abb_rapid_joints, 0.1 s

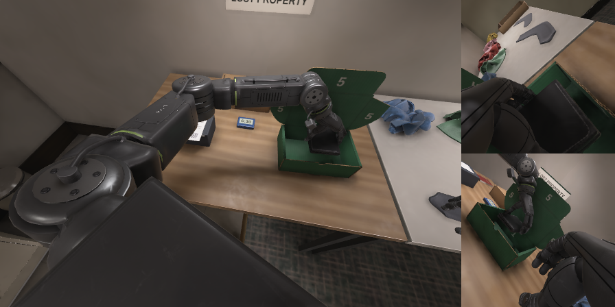R joints 70 93 -78 119 127 -32 -49, 447 -290 184, 24 28 -93, 59 71 37, 34, tips 12 16 104, 18 63 105, 3 62 105, -11 63 102, -23 64 92. L joints 74 25 -79 82 81 -54 -10, 579 -6 107, 2 -3 -100, -45 89 -3, 81, tips 12 10 103, 18 -89 104, 4 -88 105, -10 -88 103, -24 -84 88. Torso joints 692. Base. Head 35 55. Camera 112 39 550, 47 32 -82, 57 -82 0
T_ROB_R: MoveAbsJ [70.1,93.1,-78.2,119.2,127.0,-32.2,-48.6], vmax, fine, tool0;
T_ROB_R: g_MoveTo 33.7;
T_ROB_R: Set_thumb [12.5,16.2,104.3];
T_ROB_R: Set_index [17.8,62.8,105.1];
T_ROB_R: Set_middle [3.2,62.1,104.8];
T_ROB_R: Set_ring [-10.8,63.1,102.4];
T_ROB_R: Set_little [-22.9,64.4,91.9];
T_ROB_L: MoveAbsJ [74.0,25.1,-78.6,81.8,81.3,-53.6,-10.1], vmax, fine, tool0;
T_ROB_L: g_MoveTo 80.6;
T_ROB_L: Set_thumb [12.4,9.8,103.1];
T_ROB_L: Set_index [17.6,-88.8,103.8];
T_ROB_L: Set_middle [3.7,-87.9,105.3];
T_ROB_L: Set_ring [-10.0,-88.3,102.6];
T_ROB_L: Set_little [-23.6,-84.2,87.9];
Set_torso [691.5];
Set_base [0.0,0.0,0.0];
Set_head [34.6,55.4];

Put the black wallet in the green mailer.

T_ROB_R: g_MoveTo 33.9;
T_ROB_R: Set_thumb [12.6,16.2,104.3];
T_ROB_R: Set_index [17.7,63.1,105.3];
T_ROB_R: Set_middle [3.2,61.5,104.8];
T_ROB_R: Set_ring [-10.8,62.4,102.4];
T_ROB_R: Set_little [-22.9,64.2,92.0];
T_ROB_L: MoveAbsJ [70.1,23.8,-79.2,77.3,80.6,-50.1,-14.3], vmax, fine, tool0;
T_ROB_L: g_MoveTo 70.9;
T_ROB_L: Set_thumb [10.1,-7.2,105.1];
T_ROB_L: Set_index [17.0,-74.0,107.5];
T_ROB_L: Set_middle [4.4,-75.0,106.2];
T_ROB_L: Set_ring [-9.7,-81.5,104.2];
T_ROB_L: Set_little [-23.7,-84.8,87.8];
